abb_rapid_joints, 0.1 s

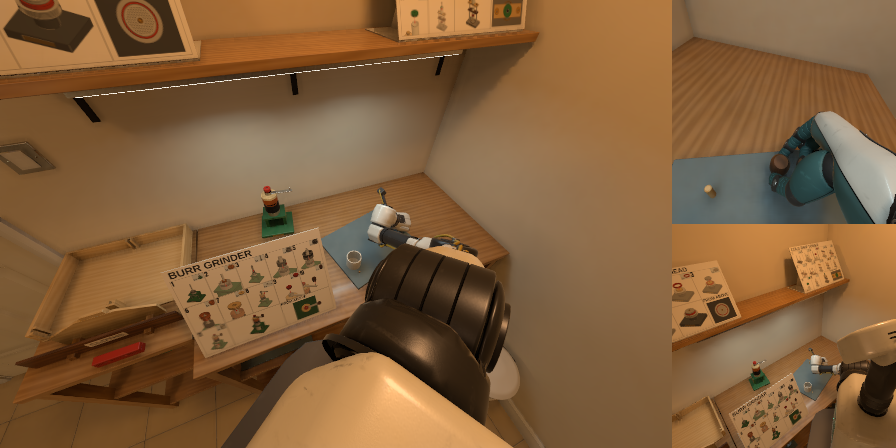R joints -14 48 63 7 -64 147, 199 -742 38, 29 -30 -91, -73 -69 0, 9, tips 15 30 124, 16 64 125, 6 43 66, -10 41 58, -21 40 53. Torso joints 442. Base. Head -55 49. Camera 35 -71 772, 38 -54 -75, -82 -58 0
MoveAbsJ [-14.3,47.9,62.6,7.4,-64.0,146.7], vmax, fine, tool0;
g_MoveTo 9.0;
Set_thumb [15.3,29.9,124.0];
Set_index [15.6,64.2,125.0];
Set_middle [6.5,43.5,65.9];
Set_ring [-9.5,40.9,58.3];
Set_little [-21.3,40.3,53.2];
Set_torso [442.2];
Set_base [0.0,0.0,0.0];
Set_head [-54.7,48.5];

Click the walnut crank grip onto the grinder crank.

MoveAbsJ [-14.9,48.3,63.3,7.9,-64.4,147.0], vmax, fine, tool0;
g_MoveTo 0.0;
Set_thumb [17.1,49.8,117.3];
Set_index [18.5,45.1,118.2];
Set_middle [6.5,43.5,63.5];
Set_ring [-10.5,41.6,56.8];
Set_little [-21.3,41.1,51.5];
Set_base [-0.1,0.0,0.0];
